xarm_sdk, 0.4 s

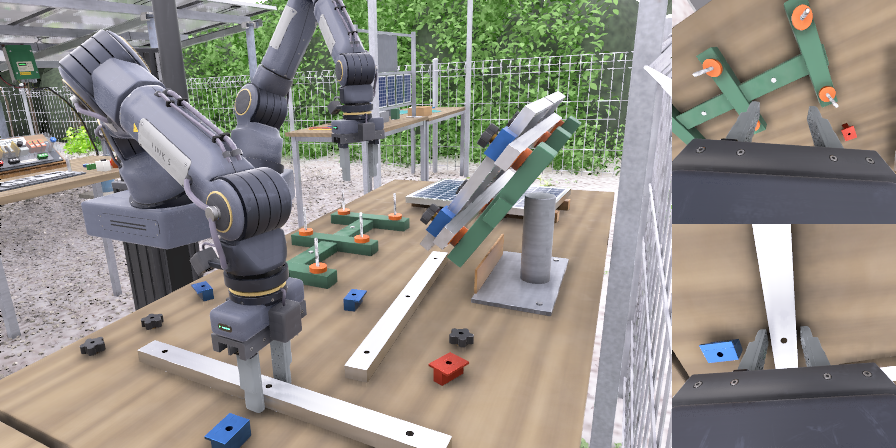R 575 -485 16, 0 0 -100, 2 100 0, 41. L 395 112 147, 0 0 -100, 50 87 0, 60. Base. Camera 910 -874 362, -49 82 -29, 87 50 -5
right.set_servo_cartesian([575.4, -484.6, 15.6, 179.8, -0.1, 178.9])
right.set_gripper_position(317)
left.set_servo_cartesian([395.5, 112.1, 147.0, -179.9, 0.1, 149.9])
left.set_gripper_position(463)
base.move(0.0, 0.0, 0.0)

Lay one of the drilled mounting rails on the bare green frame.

right.set_servo_cartesian([575.6, -484.8, 16.4, 179.8, -0.2, 179.4])
right.set_gripper_position(8)
left.set_servo_cartesian([395.1, 112.7, 146.8, -179.9, 0.1, 149.9])
base.move(0.0, 0.2, 0.0)
